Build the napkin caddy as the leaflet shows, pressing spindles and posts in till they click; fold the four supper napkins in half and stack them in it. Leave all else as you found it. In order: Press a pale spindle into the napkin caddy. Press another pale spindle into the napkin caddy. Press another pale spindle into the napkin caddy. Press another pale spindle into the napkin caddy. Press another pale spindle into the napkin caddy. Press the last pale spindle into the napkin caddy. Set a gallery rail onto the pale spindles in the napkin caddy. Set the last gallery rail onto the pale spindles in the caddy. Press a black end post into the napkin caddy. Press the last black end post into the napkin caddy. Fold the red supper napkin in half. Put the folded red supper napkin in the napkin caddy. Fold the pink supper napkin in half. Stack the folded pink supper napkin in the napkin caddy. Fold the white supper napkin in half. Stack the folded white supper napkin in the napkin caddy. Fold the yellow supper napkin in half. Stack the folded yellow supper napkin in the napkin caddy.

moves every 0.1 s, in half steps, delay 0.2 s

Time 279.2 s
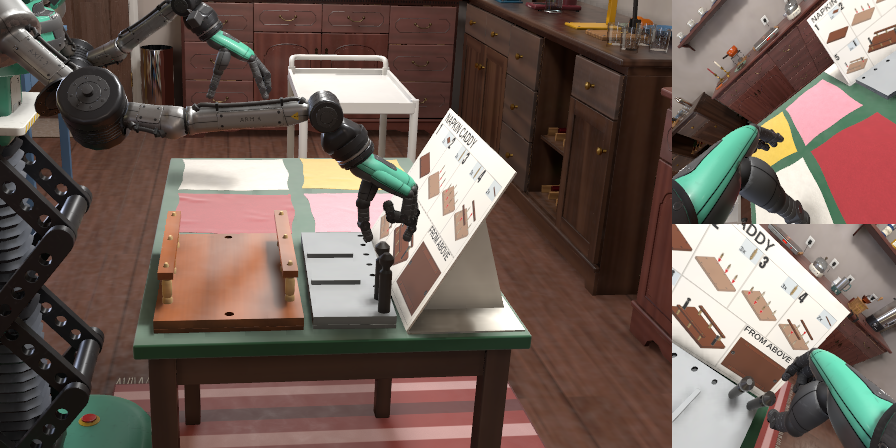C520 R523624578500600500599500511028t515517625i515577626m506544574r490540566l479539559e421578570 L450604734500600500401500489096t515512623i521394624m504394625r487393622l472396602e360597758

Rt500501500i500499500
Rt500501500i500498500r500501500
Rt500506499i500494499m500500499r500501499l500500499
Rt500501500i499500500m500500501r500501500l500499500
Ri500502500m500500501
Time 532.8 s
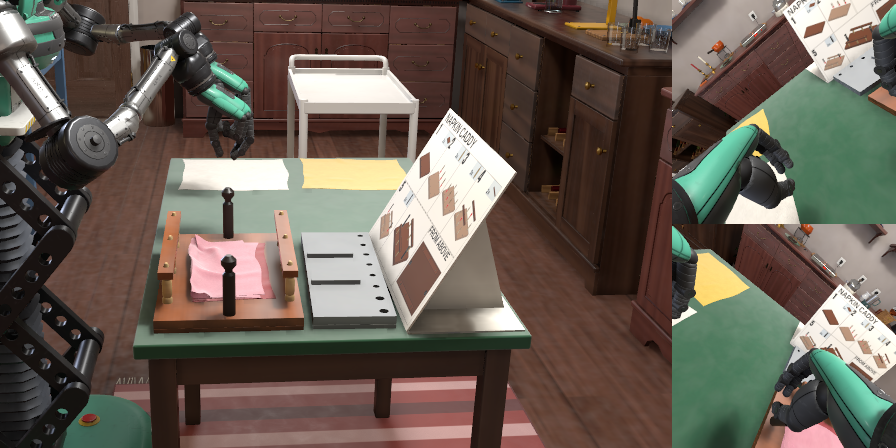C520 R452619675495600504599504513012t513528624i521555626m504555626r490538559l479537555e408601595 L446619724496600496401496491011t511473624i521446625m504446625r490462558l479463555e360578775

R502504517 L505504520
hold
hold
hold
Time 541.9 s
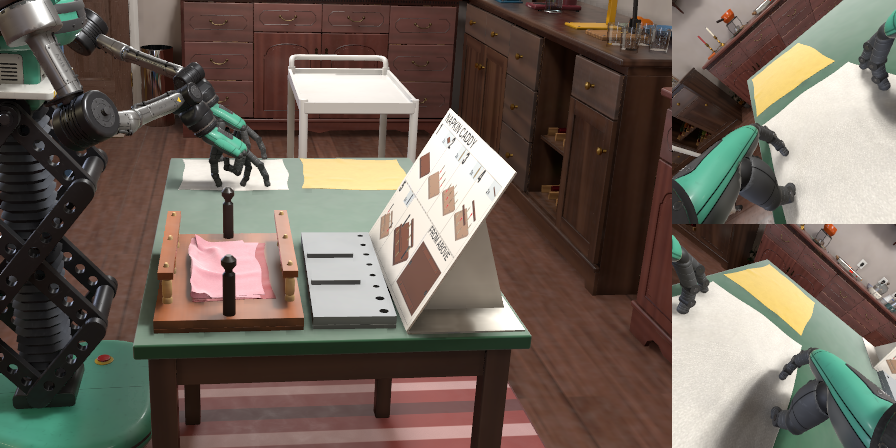C520 R443658748496600504599503510067t512521624i521576625m504632619r490538559l479537555e391606665 L438658797498600495400498490066t510478624i520424625m504369618r490462558l479463555e346590836

R503508501
hold
hold
R503510501
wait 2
Li500507500
Li502507501
Li502507501
L501512502i501507501
Li500507501
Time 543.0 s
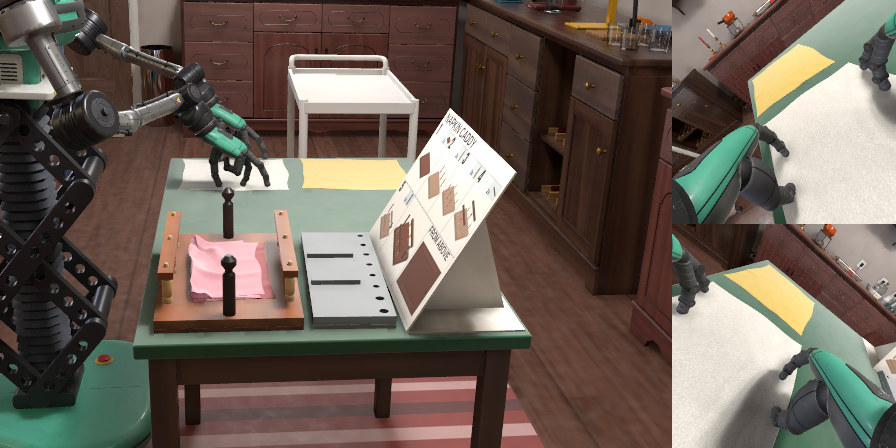C520 R444658748497600505599503510067t512521624i521576625m504632619r490538559l479537555e391606665 L439658797499600495400498490065t510478624i521426626m504369618r490462558l479463555e346590836

Li500508500
Li500511499
Li499513498
Li499513498
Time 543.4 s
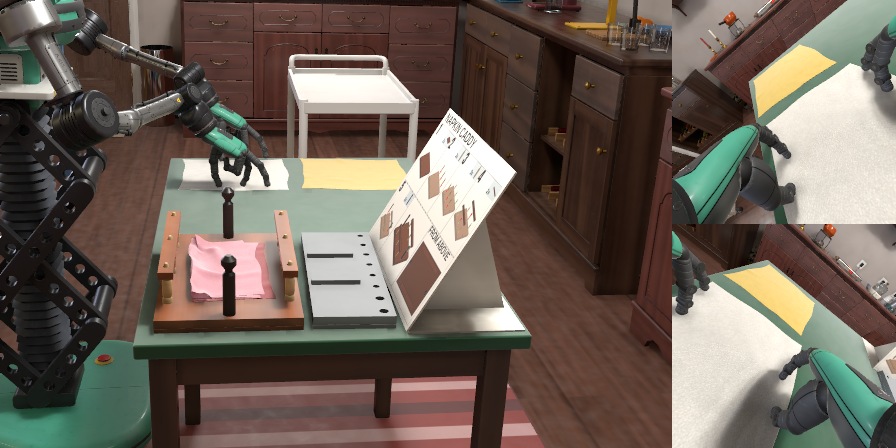C520 R444658748497600505599503510067t512521624i521576625m504632619r490538559l479537555e391606665 L439657797499600496400499490064t510478624i522430628m504369618r490462558l479463555e346590836

Li499513497
Li499513497
hold
hold
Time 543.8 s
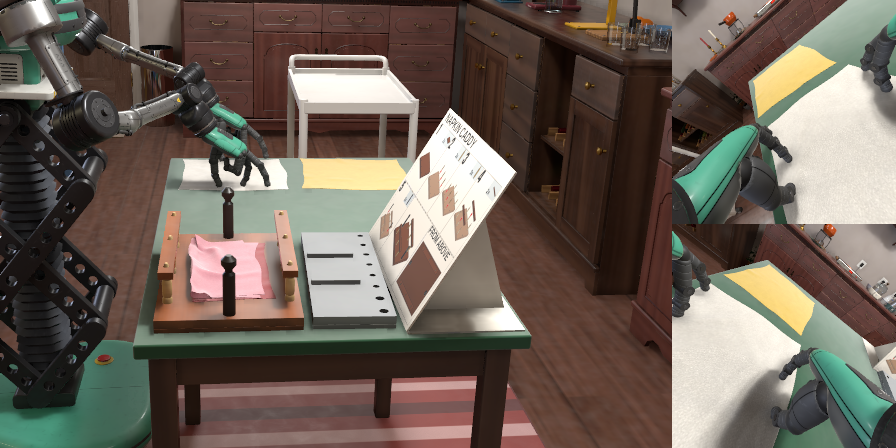C520 R444658748497600505599503510067t512521624i521576625m504632619r490538559l479537555e391606665 L439658797499600495400499490059t510478624i521439627m504369618r490462558l479463555e346590836

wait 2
Ri500494500
Ri501493501
hold
Ri501493501
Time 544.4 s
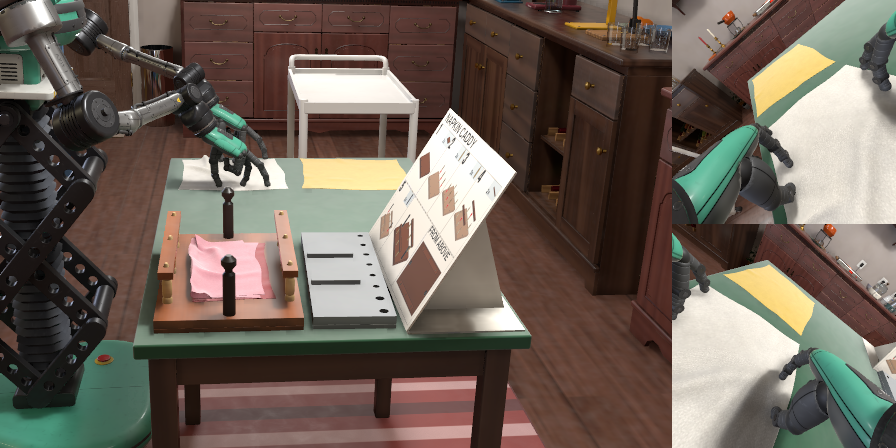C520 R444658748497600505599503510067t512521624i521575626m504632619r490538559l479537555e391606665 L439658797499600495400498490056t510478624i521445625m504369618r490462558l479463555e347590836

Ri501492501
Ri500491500
Ri500488499
Ri500486498
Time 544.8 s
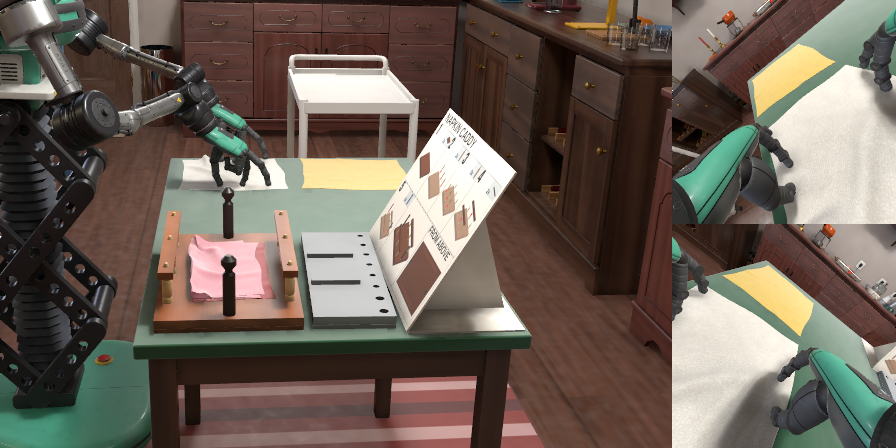C520 R444658748497600505600502509065t512521624i522573628m504632619r490538559l479537555e391606665 L439658797499600495400498490056t510478624i521445625m504369618r490462558l479463555e347590836

Ri499486497
Ri499486497
Ri499487497
hold
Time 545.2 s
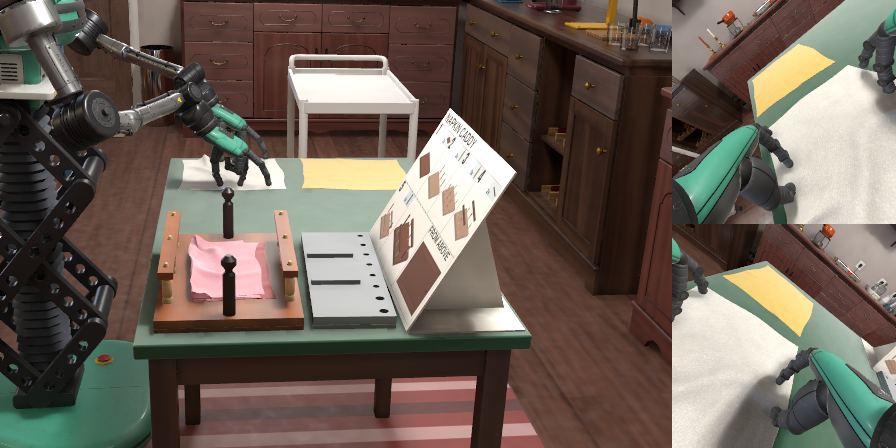C520 R444658748497600505600502510062t512521624i522565627m504632619r490538559l479537555e391606665 L439658797499600495400498490056t510478624i521445625m504369618r490462558l479463555e347590836

hold
hold
hold
L503502501
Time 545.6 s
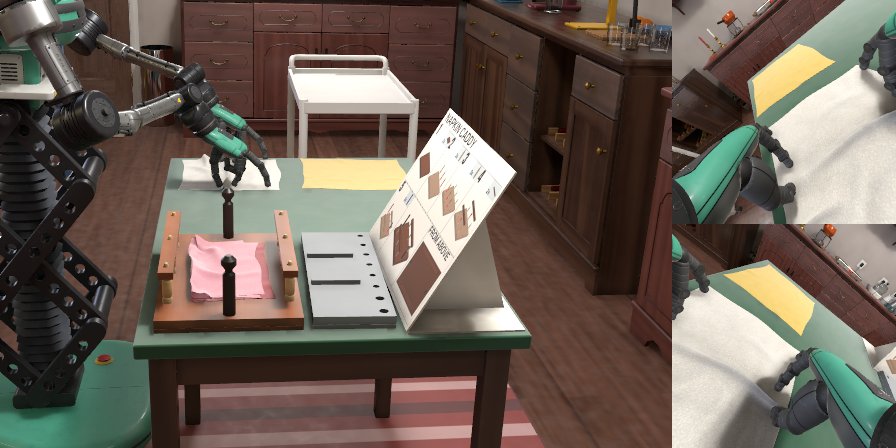C520 R444658748496600505599503510056t512522624i521555625m504632619r490538559l479537555e391606665 L439658797499600495400498490056t510478624i521445625m504369618r490462558l479463555e347590836

L501502502
L502500504
L502498504
hold
hold
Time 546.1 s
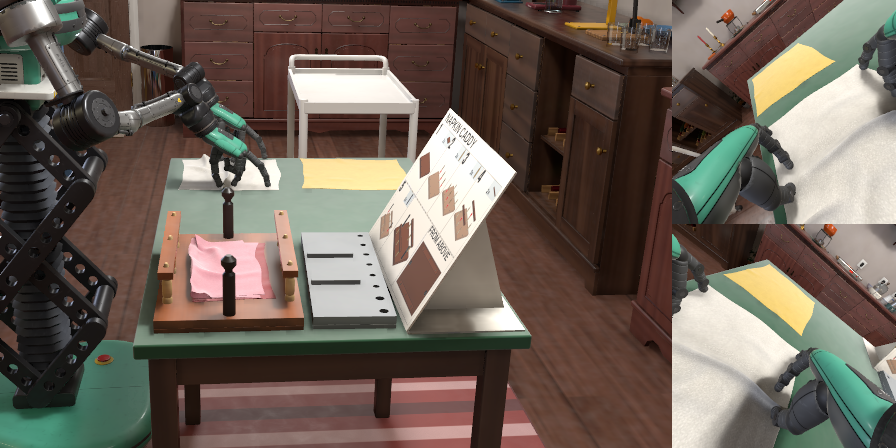C520 R444658748496600504599503510056t512522624i521554625m504632619r490538559l479537555e391606665 L438657797498600495400497490054t510478624i521448625m504369618r490462558l479463555e346589837

hold
R503504501500500500500 L504504500
hold
hold
hold
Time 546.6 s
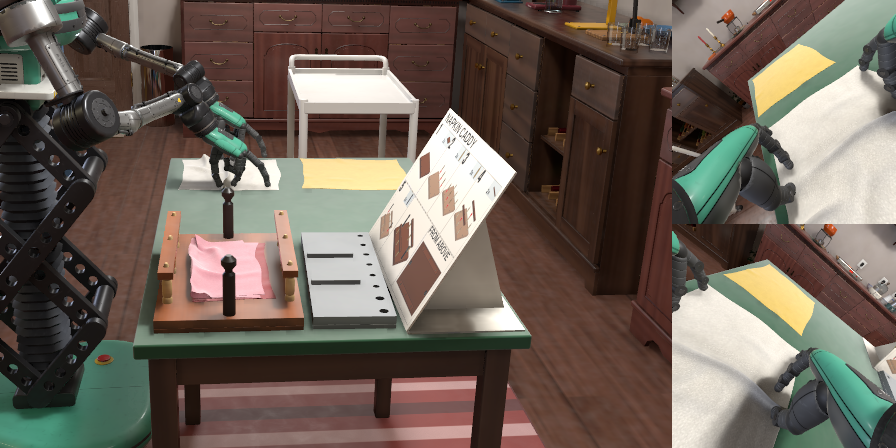C520 R444658748496600505599503510056t512522624i521553625m504632619r490538559l479537555e391606665 L438657797498600495400497490054t510478624i521448625m504369618r490462558l479463555e346589837

hold
Li500495501
Li500493500
Li500493500
Li500493500
Li500492500
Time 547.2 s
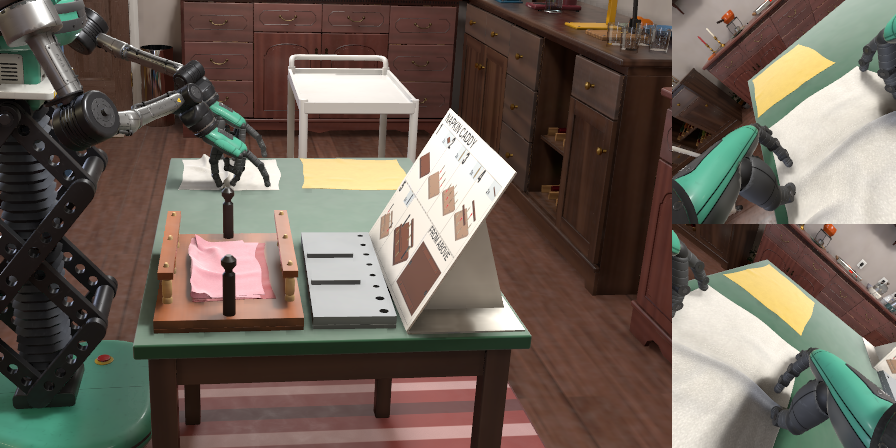C520 R444658748496600505599503510055t512522624i521552625m504632619r490538559l479537555e391606665 L438657797498600495400497490057t510478624i521442625m504369618r490462558l479463555e346589837

Li500491500
Li500490500
Li500489501
hold
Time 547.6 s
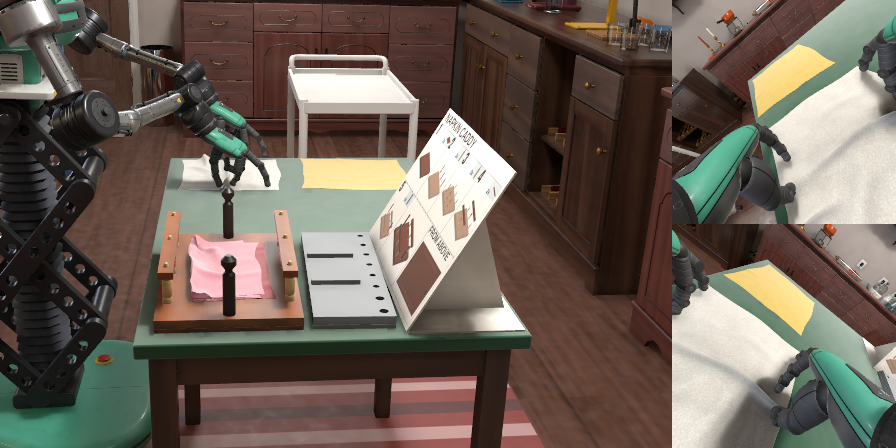C520 R444658748496600505599503510055t512522624i521552625m504632619r490538559l479537555e391606665 L438657797498600495400497490062t510478624i521433625m504369618r490462558l479463555e346589837

hold
hold
L501504502500500500500
L496504500
L491506500501500497500
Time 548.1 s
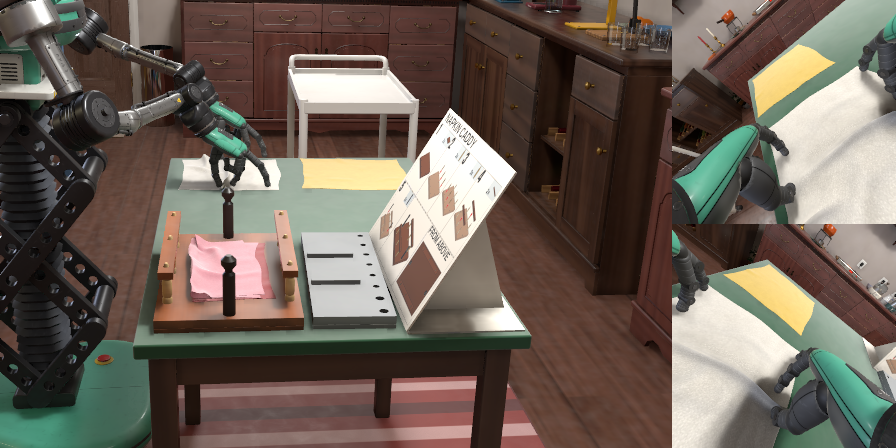C520 R444658748496600505599503510055t512522624i521552625m504632619r490538559l479537555e391606665 L438657797498600495400497490067t510478624i521424626m504369618r490462558l479463555e346589837

R503504501 L489508501
L488506499500500496500
L489506501
L492506502
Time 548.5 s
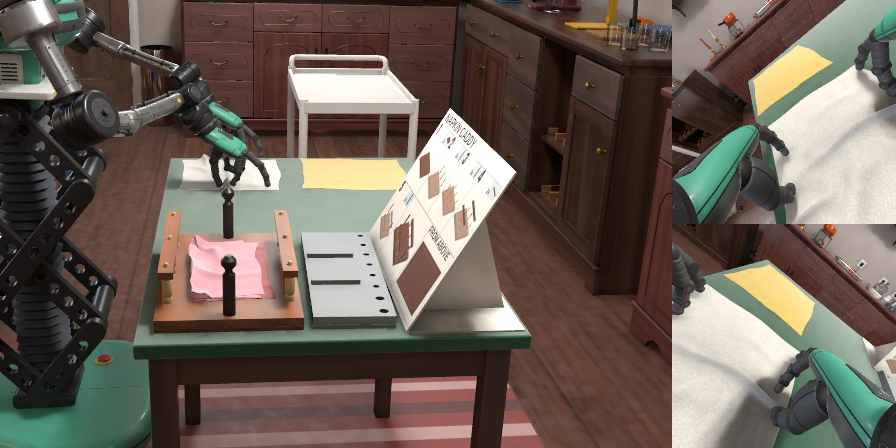C520 R444658748496600505599503510055t512522624i521552625m504632619r490538559l479537555e391606665 L436657797499600496400499491067t510478624i521423626m504369618r490462558l479463555e344589837

L496506502500500500500
hold
L503506501
hold
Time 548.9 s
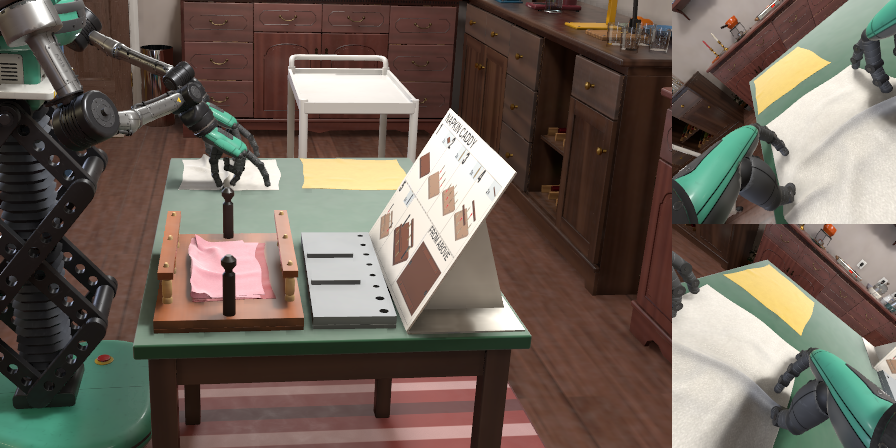C520 R444658748496600505599503510055t512522624i521552625m504632619r490538559l479537555e391606665 L434657796501600496400501491067t510478624i521423626m504369618r490462558l479463555e342588838

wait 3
L504508503
L504512503
L503514501
L504514500
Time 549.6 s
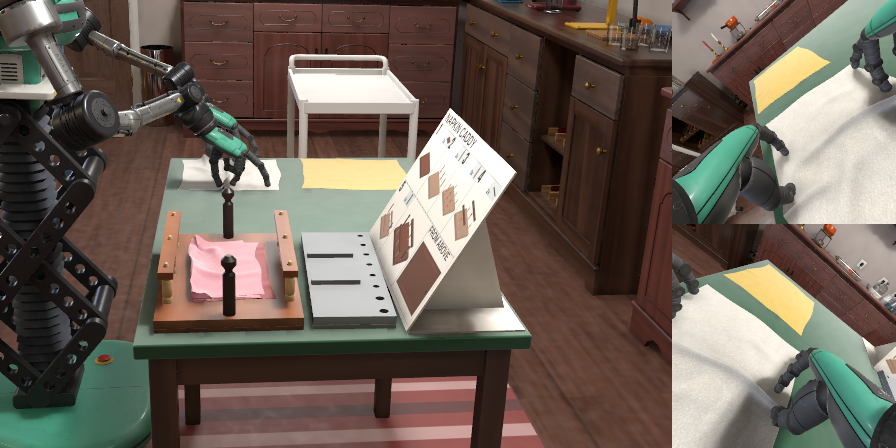C520 R444658748496600505599503510055t512522624i521552625m504632619r490538559l479537555e391606665 L434657797501600496400501491067t510478624i521423626m504369618r490462558l479463555e342588838

L504514503t502500500
hold
L504512503
hold
L503510501
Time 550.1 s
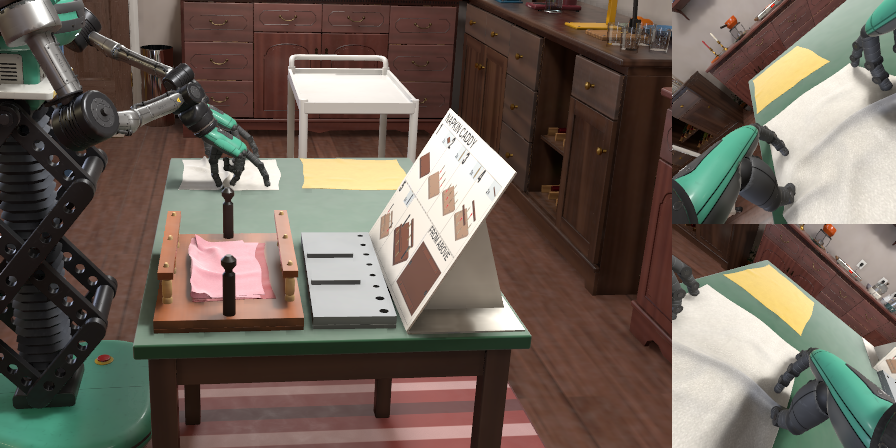C520 R444658748497600505599503510055t512522624i521552625m504632619r490538559l479537555e391606665 L434658796501600496400500491067t510478624i521423626m504369618r490462558l479463555e342588838

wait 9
L504512503
hold
L504510503
hold
hold
hold
hold
hold
hold
Li501509500
Li502507501
Li501507501
L502512499i500507501
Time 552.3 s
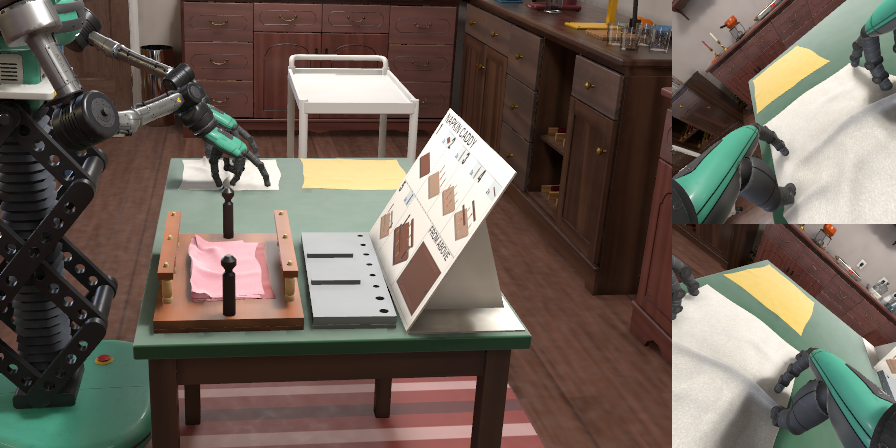C520 R444658748497600505599503510055t512522624i521552625m504632619r490538559l479537555e391606665 L434658797501600496400501491067t510479624i521424626m504369618r490462558l479463555e342588838

Li500507500
L499514498500500504500i500508500
Li500510499
Li500510499
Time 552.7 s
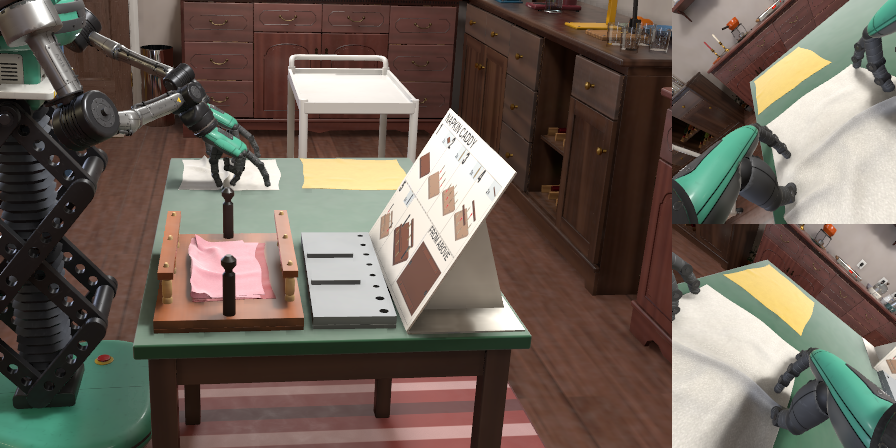C520 R444658748496600505599503510055t512522624i521552625m504632619r490538559l479537555e391606665 L434658797502600496400502491064t511478624i522429628m504369618r490462558l479463555e342588838

L497514499i500512498
Li500512498
Li499512498
Li499512497
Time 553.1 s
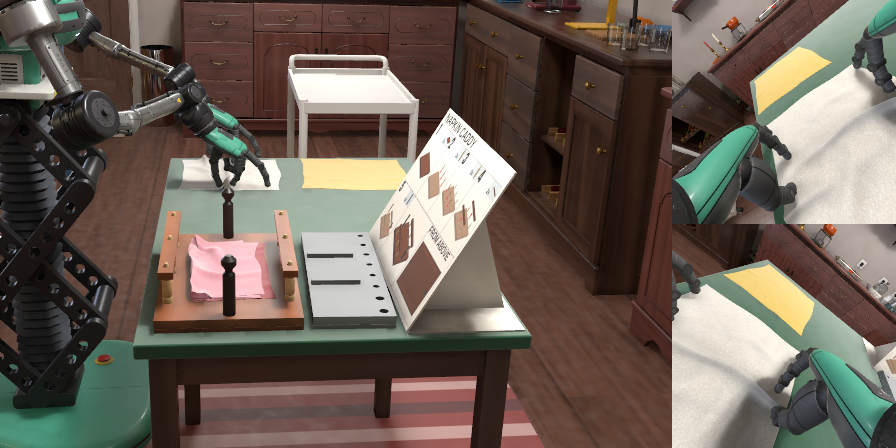C520 R444658748496600505599503510055t512522624i521552625m504632619r490538559l479537555e391606665 L434658797502600496400501491063t511478624i522432628m504369618r490462558l479463555e342588838

hold
hold
hold
Rt500497500i500496498
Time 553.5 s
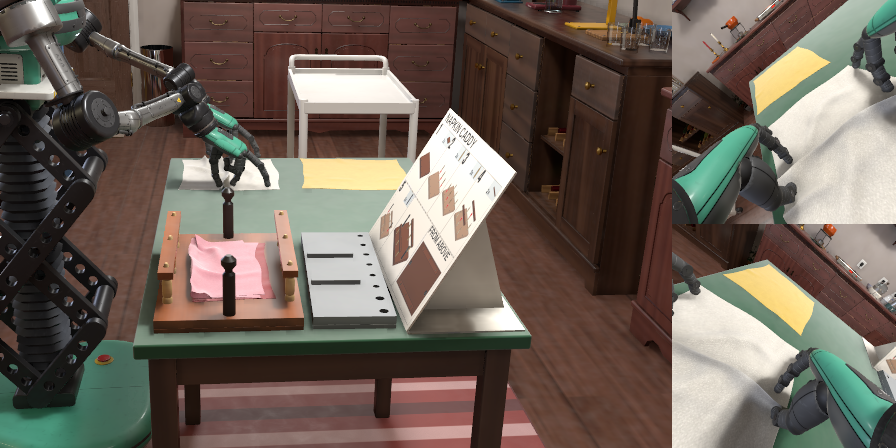C520 R444658748496600505599503510055t512522624i521552625m504632619r490538559l479537555e391606665 L434658796501600496400501491059t512478624i521440626m504369618r490462558l479463555e342588838

Rt502513500
Rt502518500i500496498
Rt502516500i499497498
Rt500507500i499498498
Ri500497498
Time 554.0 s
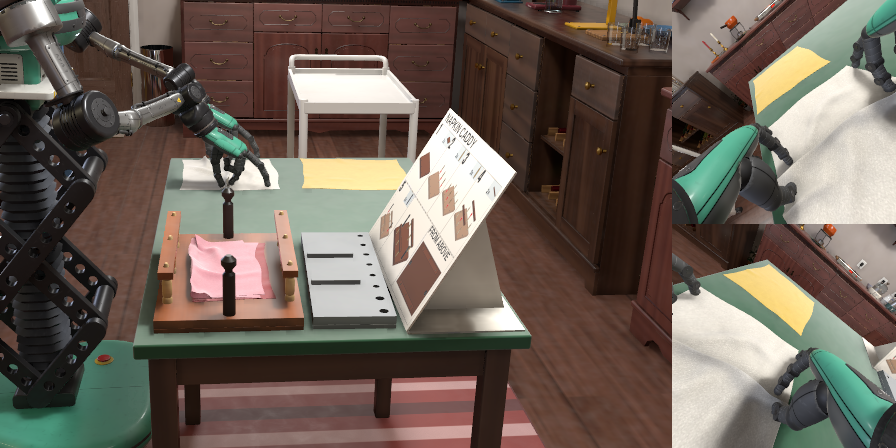C520 R444658748496600505599503510044t513531625i521548623m504632619r490538559l479537555e391606665 L434658796501600495400501491058t512478624i521441626m504369618r490462558l479463555e342588838

Ri500497498
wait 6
Lt500491500i499510496
Lt501483500
Lt502481499i499508496
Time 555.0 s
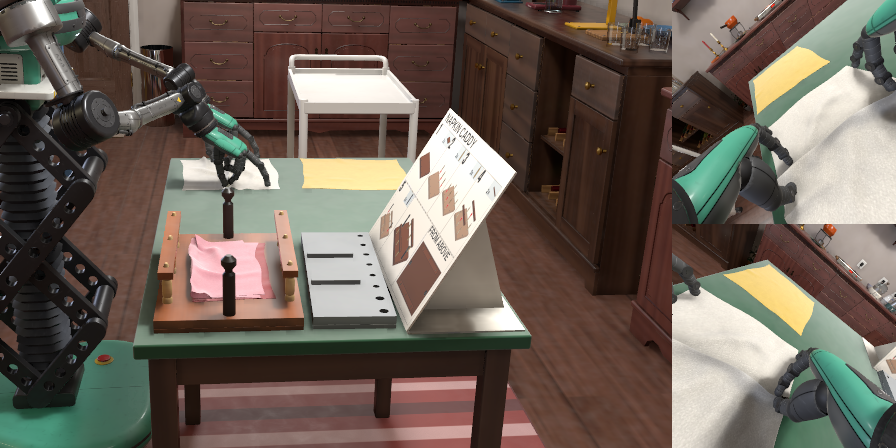C520 R444658748496600505599503510039t513535625i520547621m504632619r490538559l479537555e391606665 L434658796501600495400501491057t512478624i521442626m504369618r490462558l479463555e342588838

Lt503478497i500505496
R505508502 Lt506472493
Lt507471491i500502499
Lt507474491
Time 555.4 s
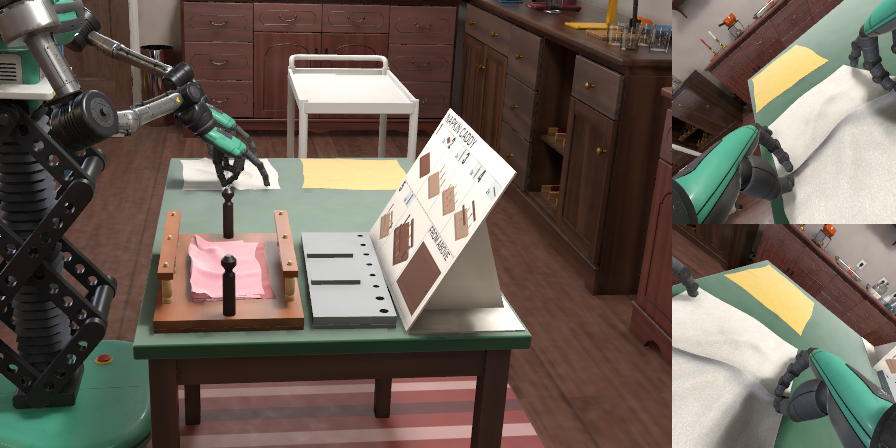C520 R443658748497600505599503510039t513535625i520547621m504632619r490538559l479537555e391606665 L433658796500600495400499491038t512464625i521452620m504369618r490462558l479463555e342588838

Lt507478492
Lt506484494
Lt506490496
Lt505495498
Lt505499498
Lt505500498
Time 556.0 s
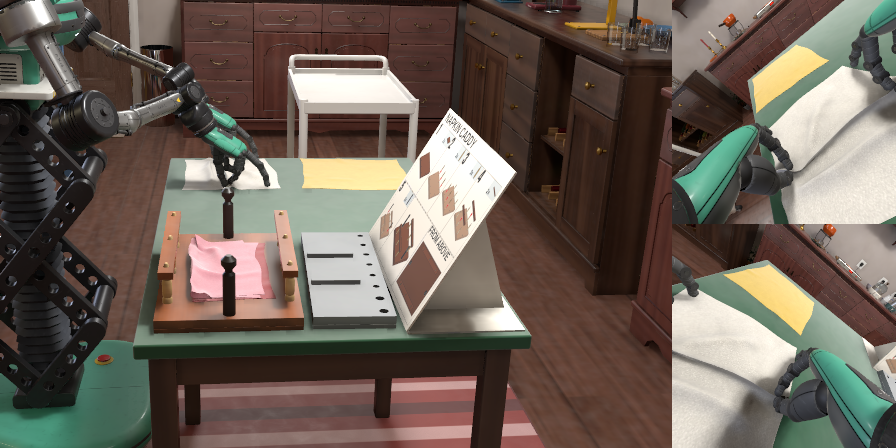C520 R444658748497600505599503510039t513535625i520547621m504632619r490538559l479537555e391606665 L433658796500600495400499491037t513462625i521451621m504369618r490462558l479463555e342588838

R504502503 L505508502t506499498
R504498503 L504502503t507493497
R505494502 L504498503t509485495
R504494500 L505494502t501492499
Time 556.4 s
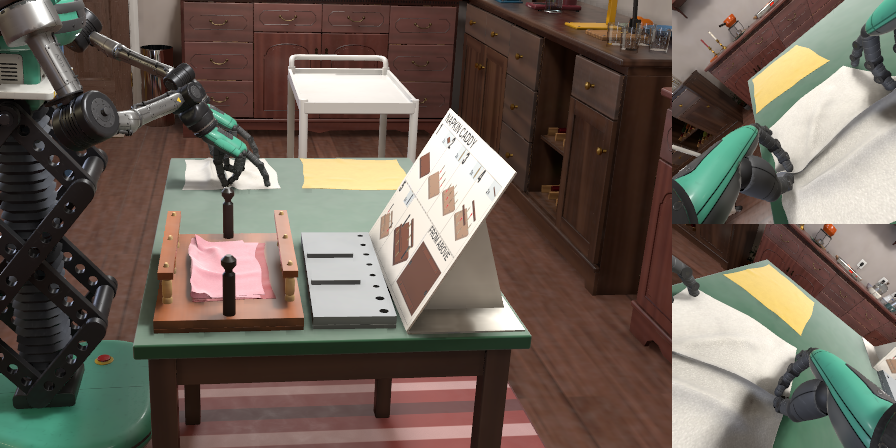C520 R444658748496600505599503510039t513535625i520547621m504632619r490538559l479537555e391606665 L434658796500600496400499491040t514465624i521453621m504369618r490462558l479463555e342588838

R503494501 L504494500t497496500
R504494503 L504494503
R504490503 L504492503t497498500
R503488501 L504488503
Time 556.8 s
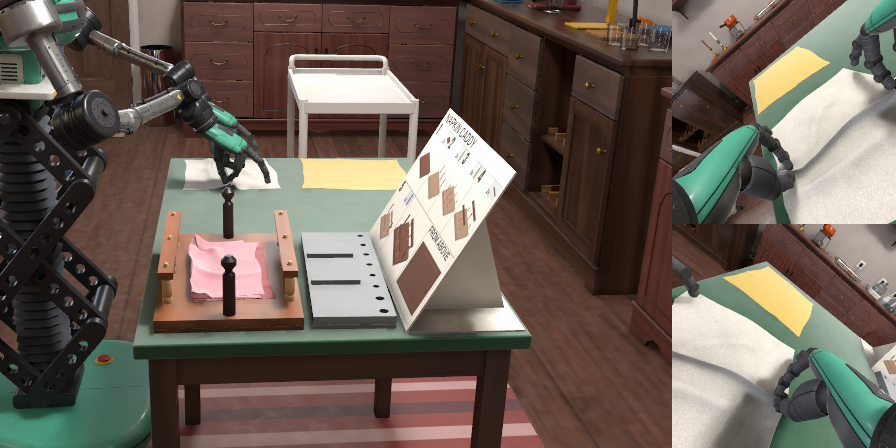C520 R444656748496600505599503510038t513536625i520547621m504632619r490538559l479537555e391606665 L434656796500600495400500491039t515464624i521451622m504369618r490462558l479463555e342587838

R503486501 L505486502
R503486501 L504486500
R504486503 L505486502
R504486503 L504486503
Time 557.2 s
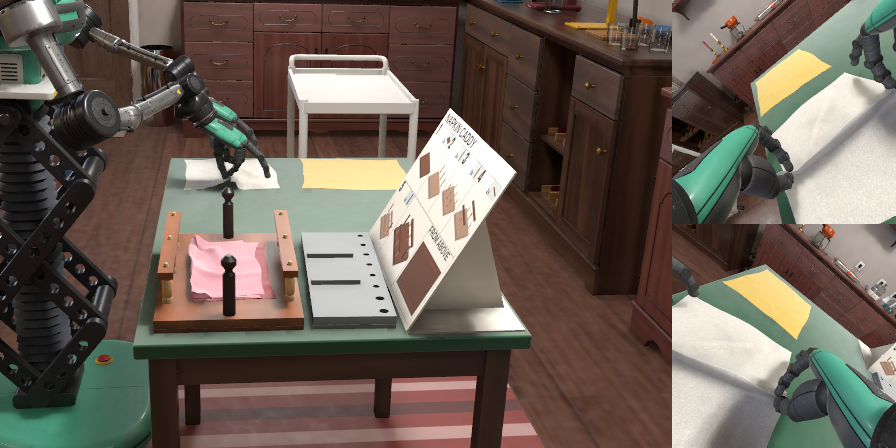C520 R444652748496600505599503510038t513536625i520547621m504632619r490538559l479537555e391605664 L433653796500600496400500491038t512464625i521452621m504369618r490462558l479463555e342586839

R504486503 L505486502
R503488501 L505488502
R503494501 L505494502
hold
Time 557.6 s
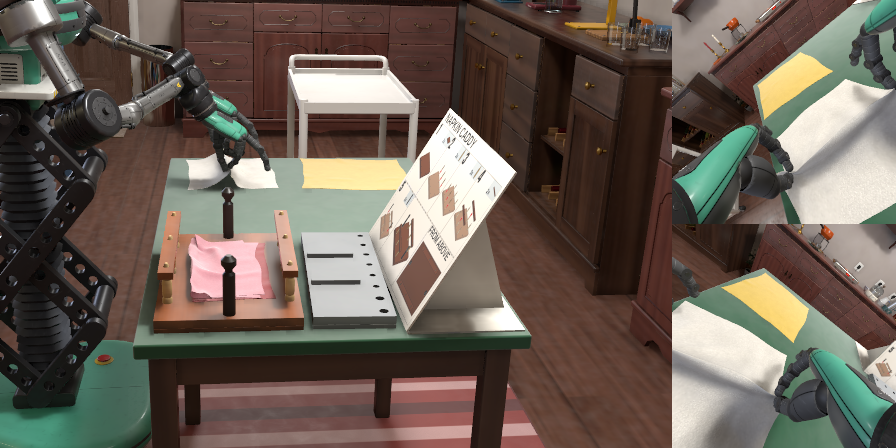C520 R444648748497600505599503510038t513536625i520547621m504632619r490538559l479537555e392605664 L433649796500600496400500491038t512464625i521452621m504369618r490462558l479463555e342584841

hold
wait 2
Rm500492503
Rm500484507
Rm500484507
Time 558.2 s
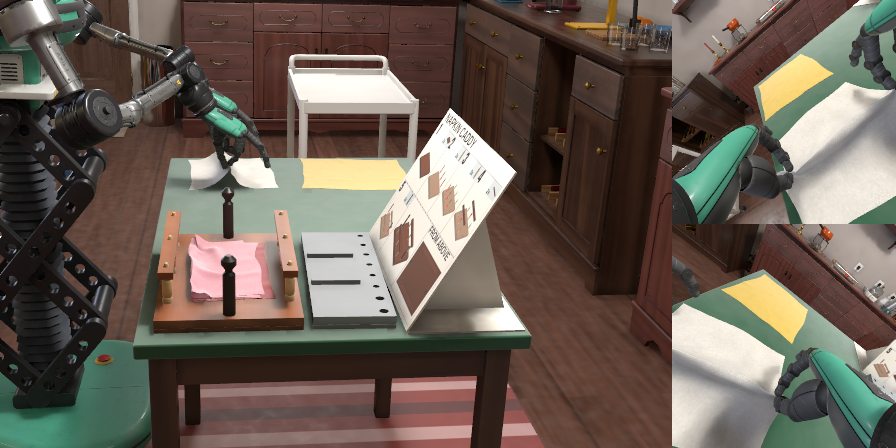C520 R444647748496600505599503510038t513536625i520547621m504631619r490538559l479537555e392605664 L434647796500600496400500491038t512464625i521452621m504369618r490462558l479463555e342584841

Rm499484505
Rm498483504
Rm498483503
Rm499483502
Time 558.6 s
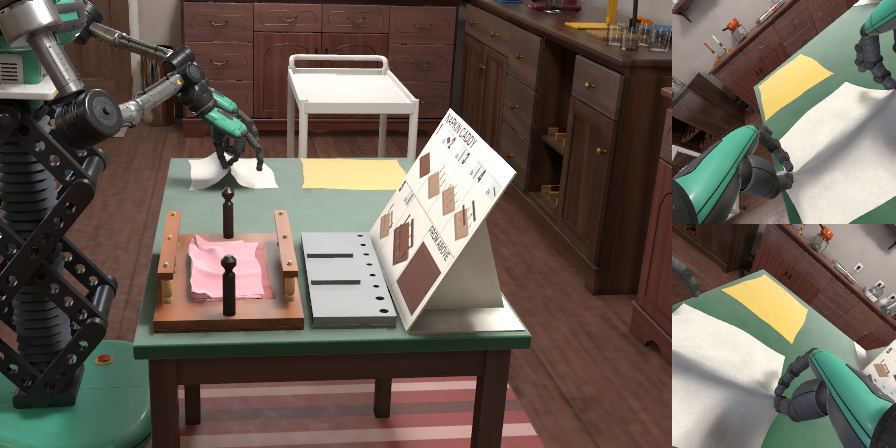C520 R444647748496600505599503510028t513536625i520547621m503610627r490538559l479537555e392605664 L434647796500600496400500491038t512464625i521452621m504369618r490462558l479463555e342584841

Rm500483500
Rm501484499
Rm501484498
Rm501484497
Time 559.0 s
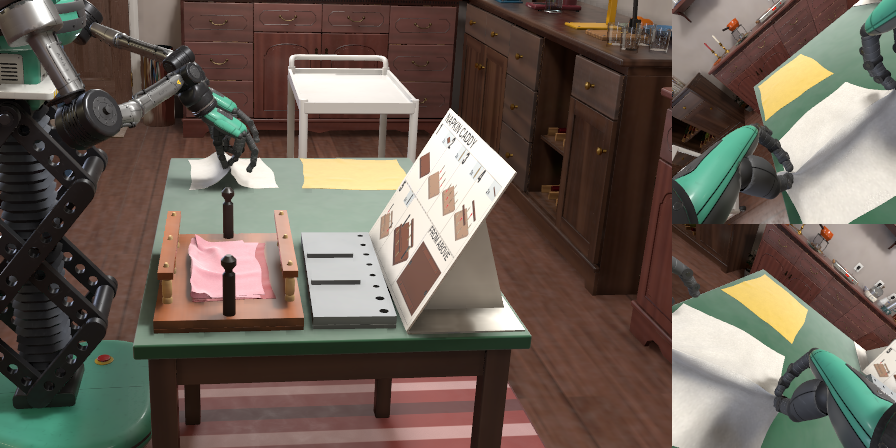C520 R444647748496600505599503510016t513536625i520547621m502588629r490538559l479537555e392605664 L434647796500600496400500491038t512464625i521452621m504369618r490462558l479463555e342584841

Rm501485497
Rm501487497 Lm500510504
Ri500499499m501488497 Lm500516507
Rm501489497 Lm499516506
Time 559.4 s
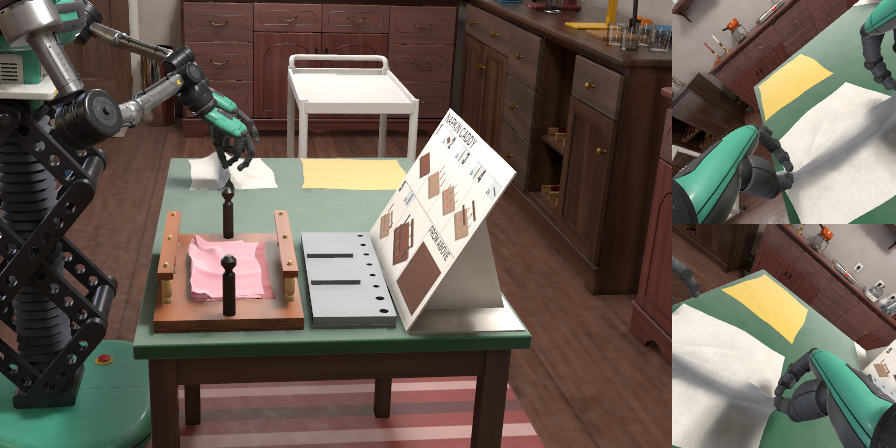C520 R444647748496600505599503510005t513537625i520546620m503568626r490538559l479537555e392605664 L434647796500600496400500491038t512464625i521452621m504369618r490462558l479463555e342584841

Rm501489497 Lm499516505
Rm500490497 Lm498517504
Lm498517503
Lm499517502
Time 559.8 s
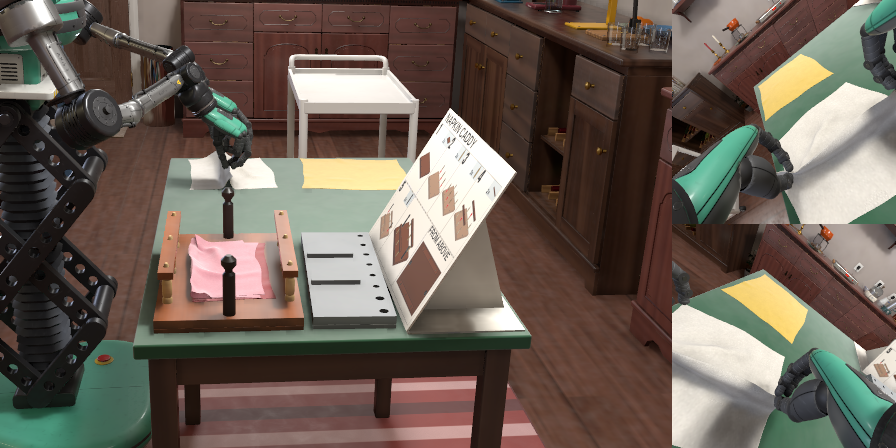C520 R444647748496600505599503510000t513537625i521546620m505553622r490538559l479537555e392605664 L434647796500600496400500491027t512464625i521453621m503391626r490462558l479463555e342584841

Lm500516500
Lm501516499
Lm501516498
Lm501515497
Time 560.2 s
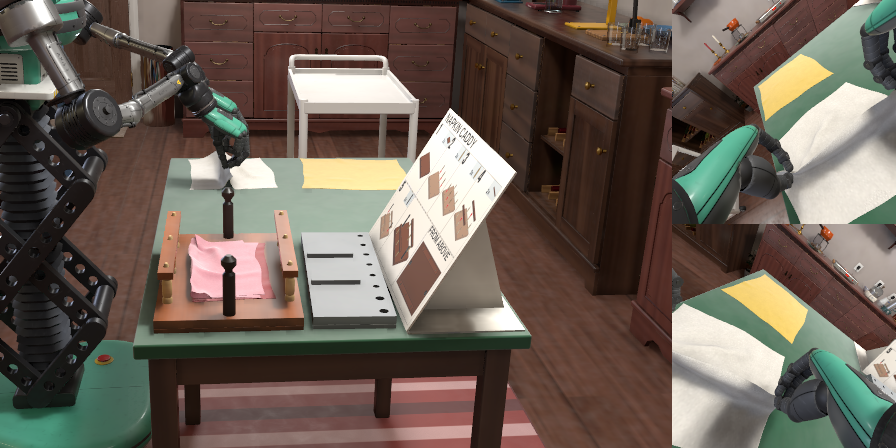C520 R444647748496600505599503510000t513537625i521546620m504548620r490538559l479537555e392605664 L434647796500600496400500491015t512464625i521452621m502415628r490462558l479463555e342584841

Lm501514498
Lm501512498
Lm501512498
R503498501 L504500503m501512497
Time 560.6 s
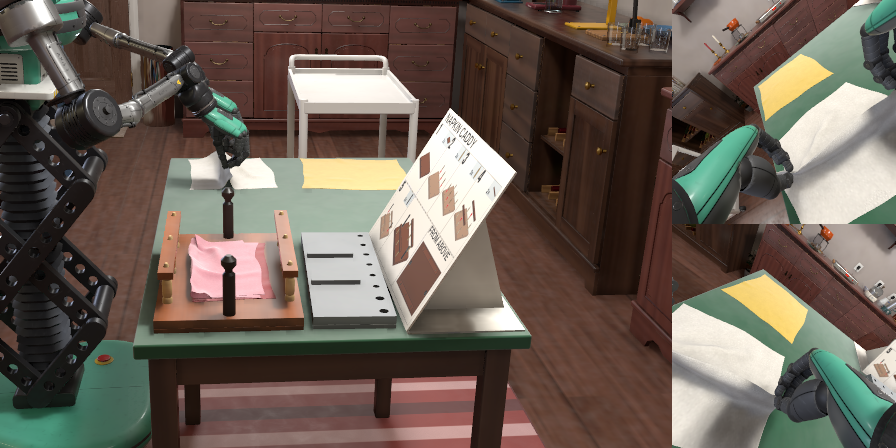C520 R444647748496600505599503510000t513537625i521546620m504548620r490538559l479537555e392605664 L434647796500600496400500491005t512464625i521452621m504434625r490462558l479463555e342584841

R503492501 L505492502m500512497
R503486501 L505486502m500510496
R503480501 L507480501
R503474501 L507474501500500500500
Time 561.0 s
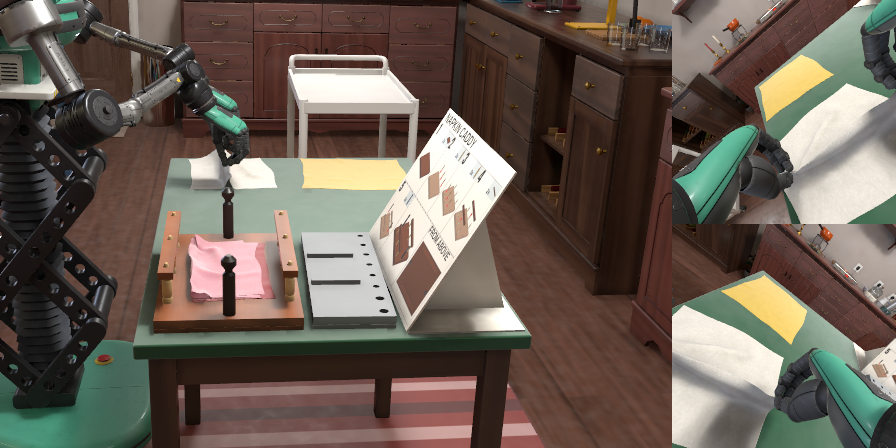C520 R443645748496600505599503510000t513537625i521546620m504548620r490538559l479537555e392605664 L434646796500600496400500491000t512464625i521453621m504447622r490462558l479463555e342583841

R501472502499498498500 L508472503
R501472502e501498488 L508472503
R501472502e504496489 L508472503502500499500
R503472501 L508470503
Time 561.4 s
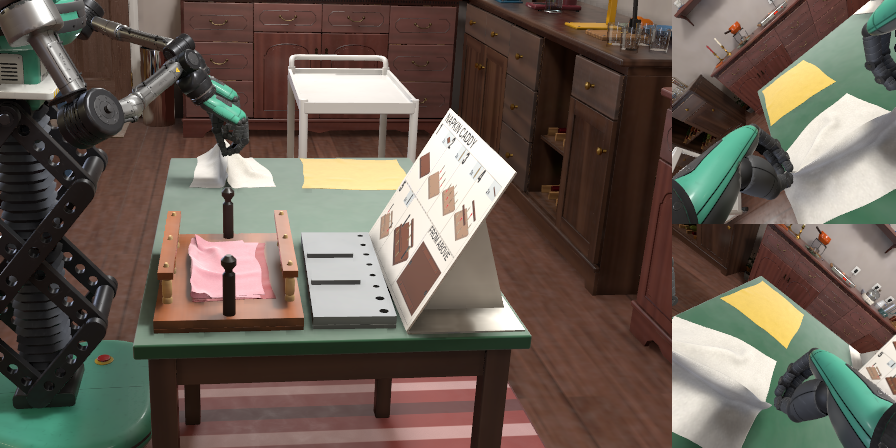C520 R443638748497600505599502510000t513537625i521546620m504548620r490538559l479537555e393605664 L434639797500600496400500491000t511464625i521453621m504451620r490462558l479463555e343581843

R504472500 L511472504500502500500
R505472502500498500500 L514472502
R509474504 L517472503
R513474503499498498500 L520474503500502500500
